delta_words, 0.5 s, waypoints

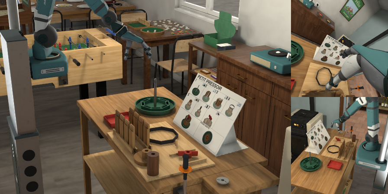R -41 623 2117, 10 99 -3, 99 -10 -3, 96, tips 15 -12 123, 21 106 124, 4 106 125. Base. Camera 1882, 0 37 93, 100 0 0

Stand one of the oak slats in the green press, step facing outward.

R down 115 tipaway 0t500500500i500500500m500500500 B500500500
